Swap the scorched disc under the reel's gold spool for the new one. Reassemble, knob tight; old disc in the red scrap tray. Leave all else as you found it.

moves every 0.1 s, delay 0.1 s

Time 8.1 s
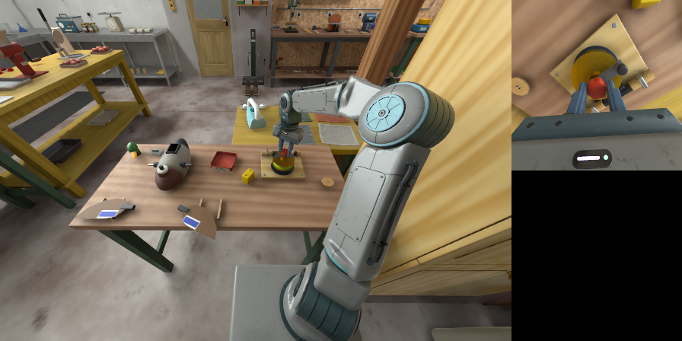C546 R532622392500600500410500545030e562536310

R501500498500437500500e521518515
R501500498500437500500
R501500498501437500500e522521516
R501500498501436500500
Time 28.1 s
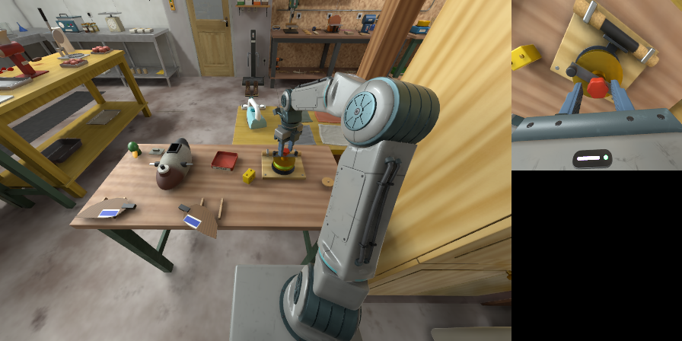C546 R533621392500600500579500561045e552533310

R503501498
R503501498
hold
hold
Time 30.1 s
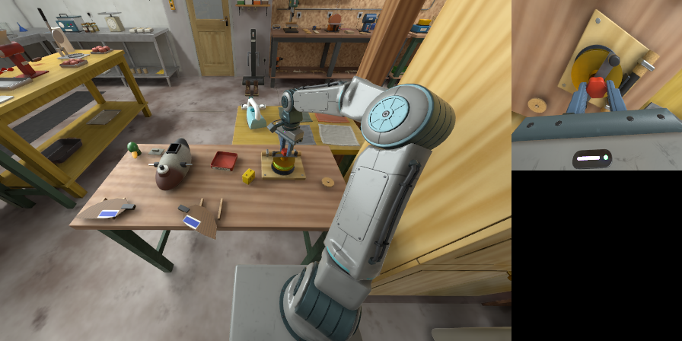C546 R533622392501600500431501573031e563537311

R502499496501440501500e522518513
R502499496501439501500e523519513
R503499496500439501500e523520514
R503499496500440501500e522521515
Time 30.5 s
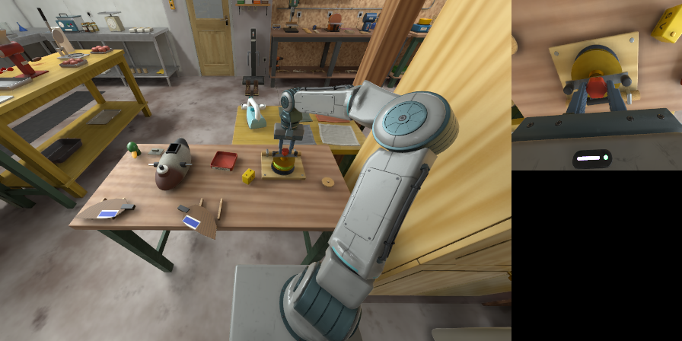C547 R532622392501600500400501496031e571541312

R503499496500440501500e521522515
R504499496500440501500e520524515
R505499496500440501500e519525515
R505499496500440500500e518527516
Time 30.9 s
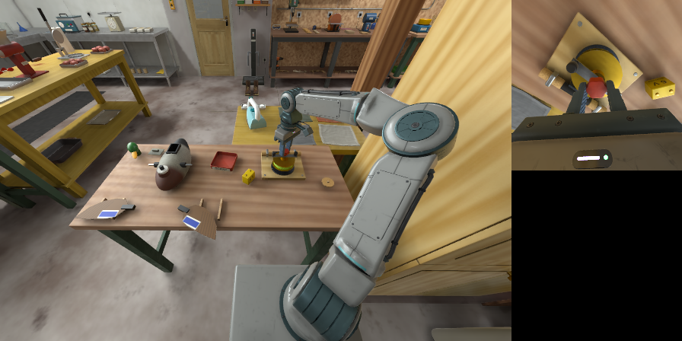C547 R532622392500600500446500416031e581549316

R505499497500440500500e517527516
R506499497500440500500e514527516
R506499497500440500500e512526515
R505499498500440500500e510526515
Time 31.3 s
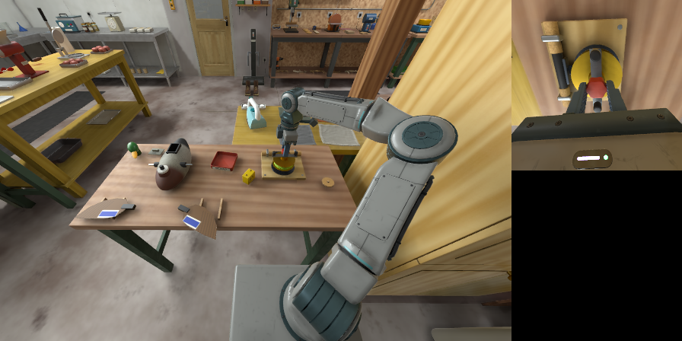C546 R532621391500600500527500404031e589558320

R505499498501440500500e509525515
R505499499501440500500e507525515
R505499499501440500500e506524515
R505498499501440500500e504523514
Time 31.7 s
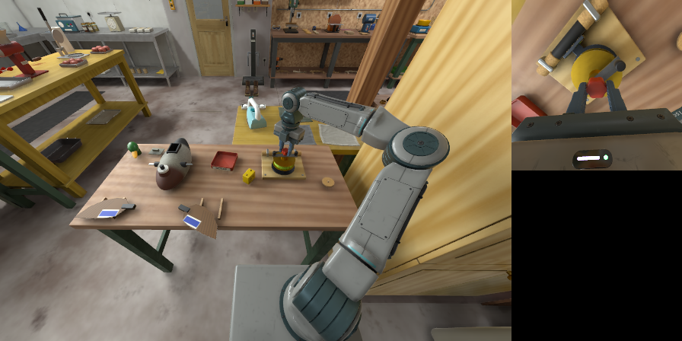C546 R533621392500600499590500457031e594567325

R504497499501440500500e503522513
R504497499501440501500e501521513
R504496499501439501500e500521513
R503496499501450501500e500520512
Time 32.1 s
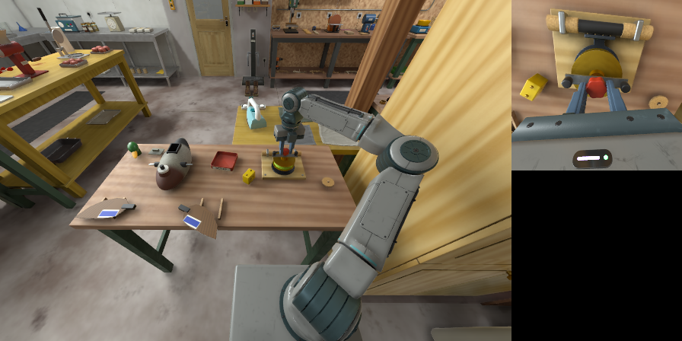C546 R533621392501600499596500529031e595573327

R502497499501473501500e498513509
hold
R502501499500499499500
hold
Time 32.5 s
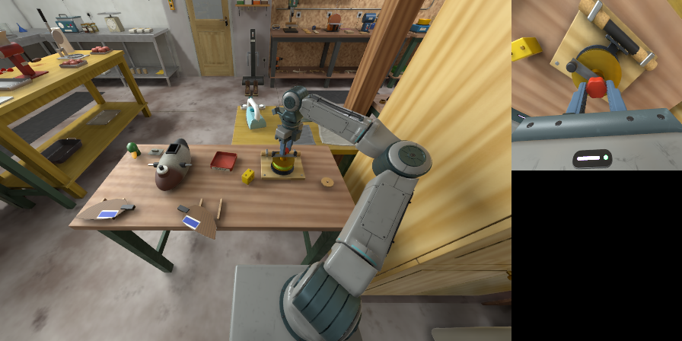C546 R532620391499600500573501568031e595577328

hold
R502490498
R502480497500503499500e492495504
R501476492500509499500e493492501
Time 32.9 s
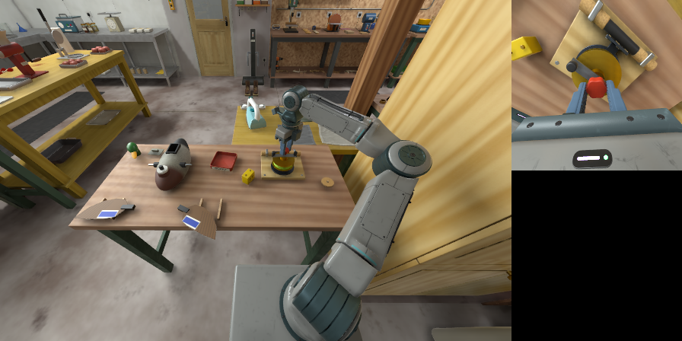C547 R533618391500600500573500569031e595575328

R499482487500515500500
R498489483500518500500
R499494482500519500500
R499498483500519500500
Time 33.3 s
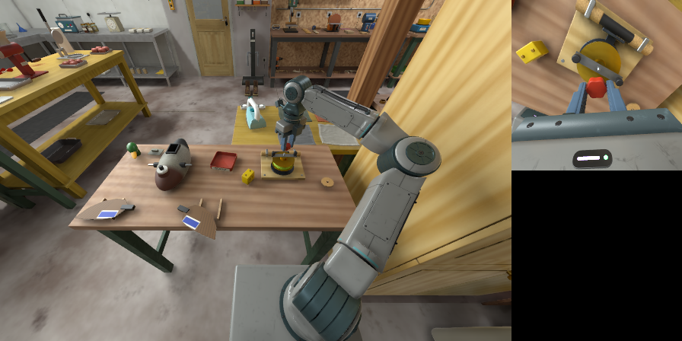C546 R532611387500600500584500555031e595571325

R499500483500519500500
R498500483500519501500
R499500483499519500500e501496496
R499501483499519500500e501497496
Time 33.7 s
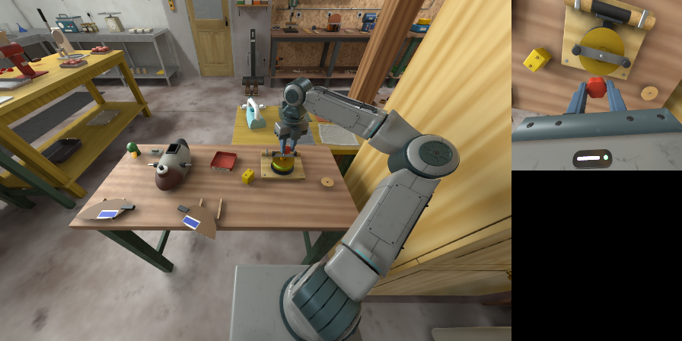C546 R532611380500600500596500527031e597566319

R499503483500519500500e501496495
R499504483500519500500
R499504483500519500500
R499507483500519500500
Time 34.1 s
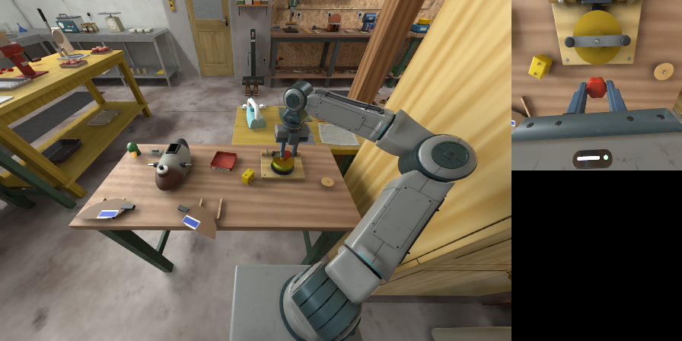C546 R531612374501600500600499500031e598562314

R499510482500519501500
R499515483500519501500
R500520484500518500500
R499530486500515500500e502504503
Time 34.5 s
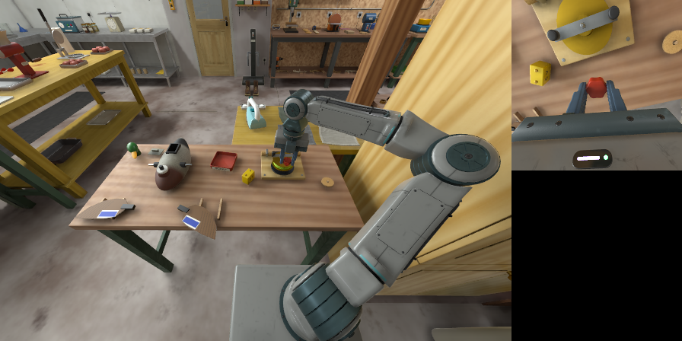C546 R531617367500600500596500473031e600559309

R499539488500512500500e503511509
R500545493
R500545497500502500500
R500540499
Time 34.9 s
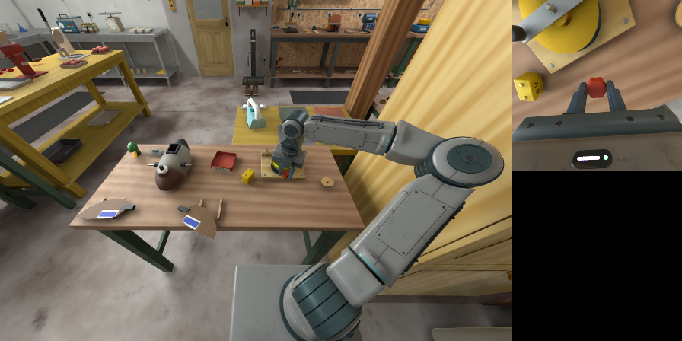C546 R530631364501600500592500460031e601561310

R500534499
R501524499
R501515499
R500506499e500510509
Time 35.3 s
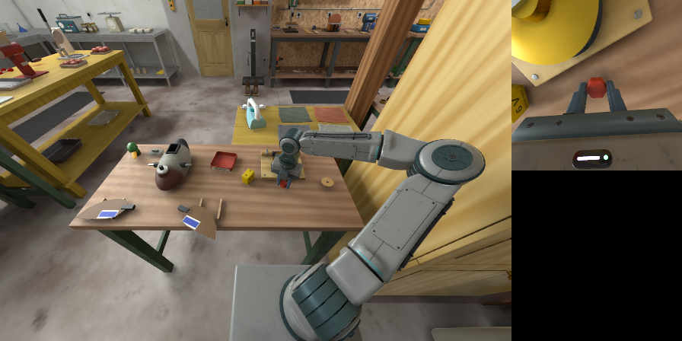C546 R530645364500600500592500460031e602566314

hold
hold
hold
hold
hold
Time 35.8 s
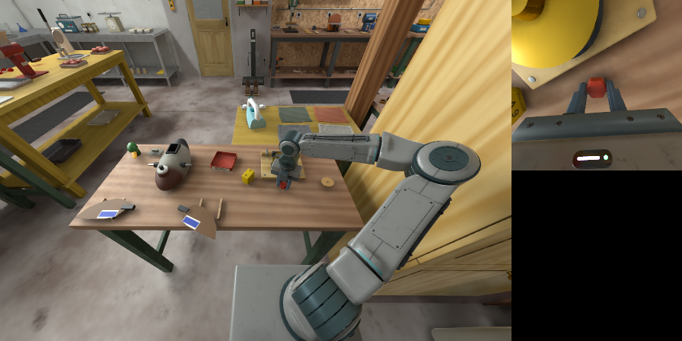C546 R530646364500600500592500460031e602567314

R499500498
hold
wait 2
R500500499500500500517
hold
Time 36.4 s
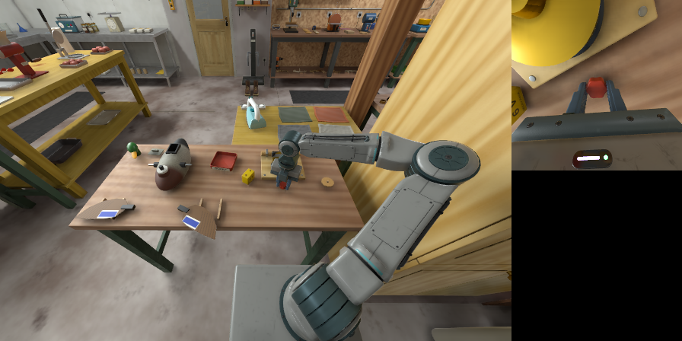C546 R530646363501600500592500460031e602567314

hold
hold
hold
R501491499
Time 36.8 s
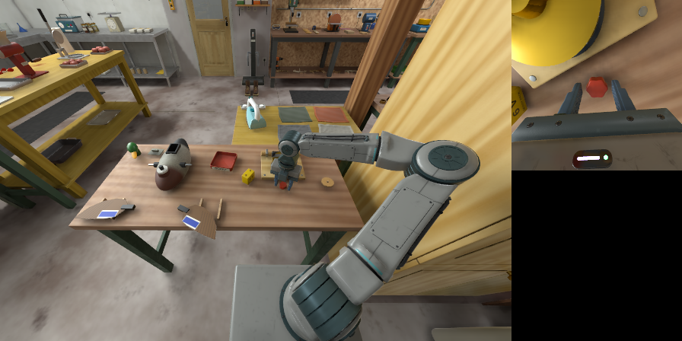C546 R530646364501600500592499460048e602567314

R501479499
R501464499500501500500
R500454500500502501500e495487494
R501450505500508501500e491486496
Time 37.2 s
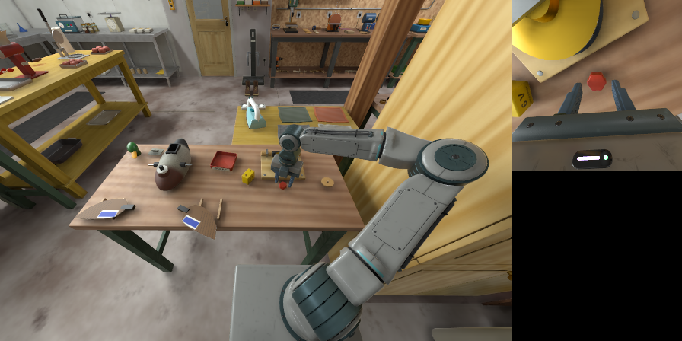C546 R530636364501600500591499460048e601561310

R502453512500516500484e486484500
R502464518500523500500
R502476521500527500500
R503487523500529500500
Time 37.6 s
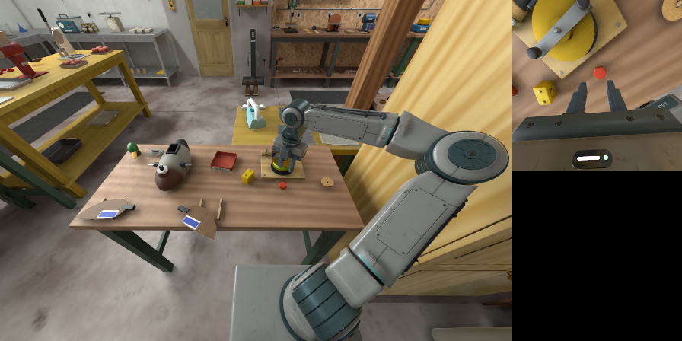C546 R530620368500600500582500443032e597556308

R502492524500529500500
R502496523500529500500
R502498523500529500500e482501518
R502500523500529500500e483504520
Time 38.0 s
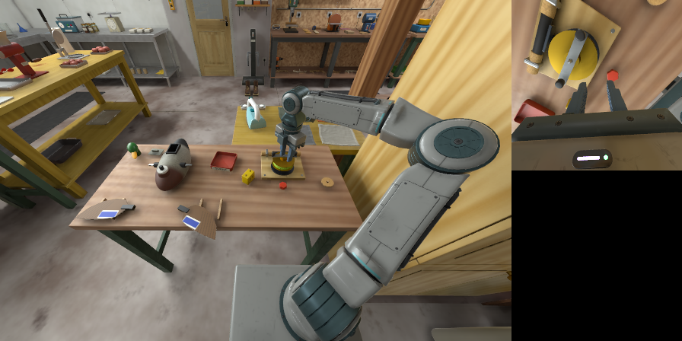C546 R531615378500600500552500415032e590551310

R502502523500529500494e484505521
R502506521500527500500e485506520
R502512518500524500500e487509520
R502519512501516500500e493512518
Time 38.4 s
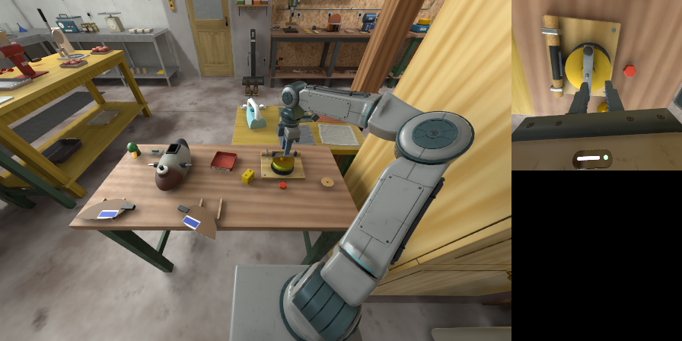C546 R531616388500600500514500401026e584550315

R501524505501507500500
R501521500
R500516498500500500474
R500508498
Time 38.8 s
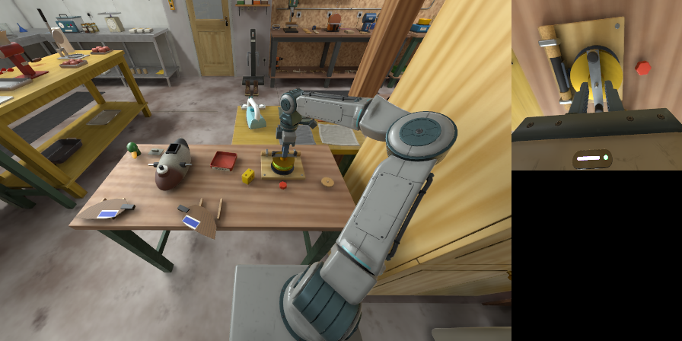C546 R531624391500600500500500400026e583553318

hold
hold
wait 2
R501493498
R501483498
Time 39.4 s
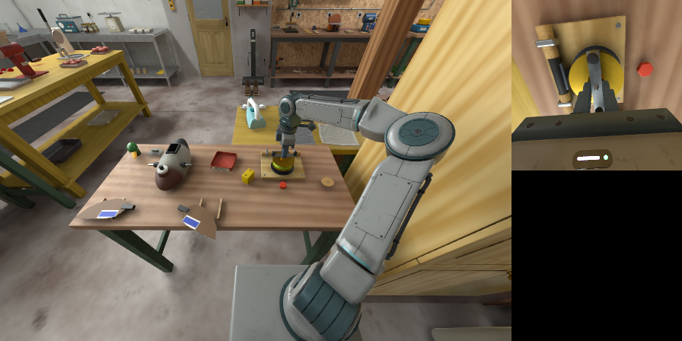C546 R531625391500600500500500400017e583553318

R502474496
R504473492
R511479480e506494488
R518486467e515492477
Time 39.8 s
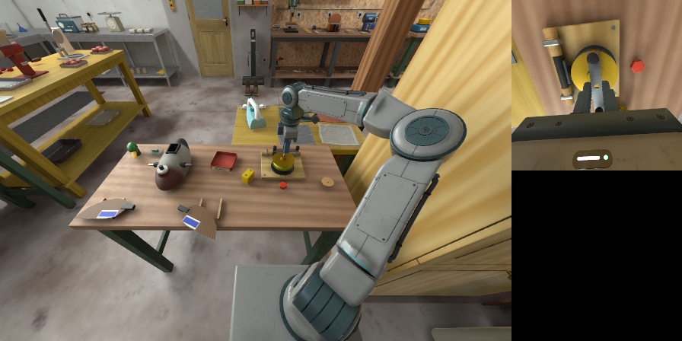C546 R532616389500600500500500400017e582550315

R525493456
R527497452
R527501451
R526505452e519496462
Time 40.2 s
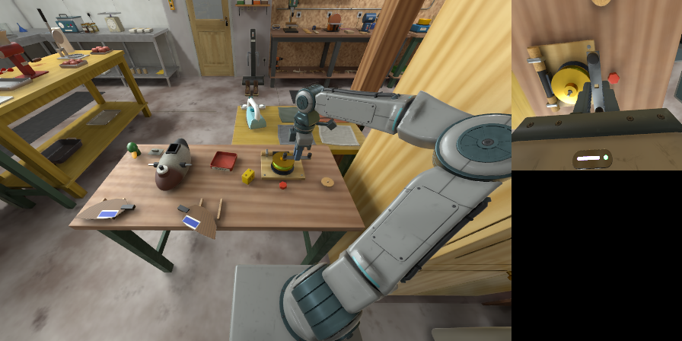C546 R542614373500600500500500400017e589543299

R524515456e520503469
R521526462500500500500
R514537474
R508543484
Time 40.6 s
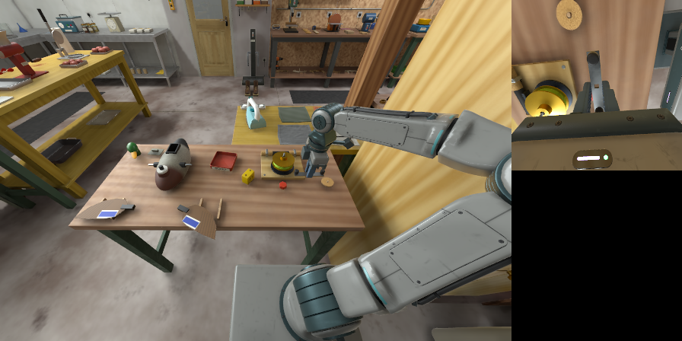C546 R551623356501600500500500400017e598542281

R503546493
R501545497e507515527
R500540499
R500534499
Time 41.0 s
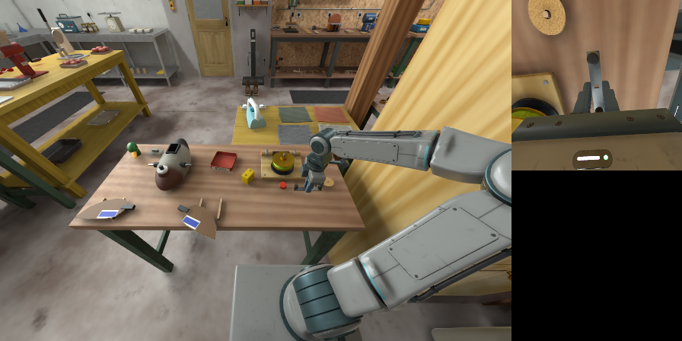C546 R552641354500600500500500400017e601547287

R500524499
R501515498
R501506498
hold
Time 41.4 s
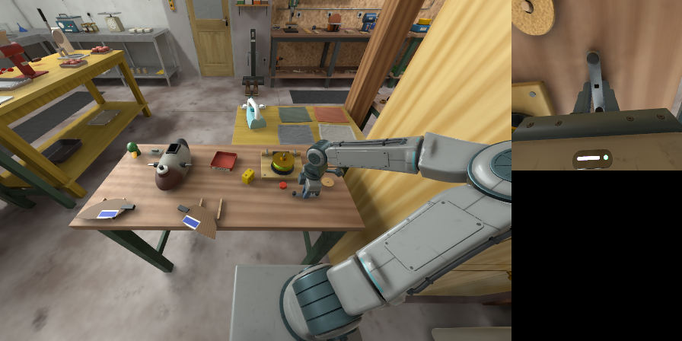C546 R552648354501600500500500400017e601548290

R500500499
hold
R501500499500500500515
hold
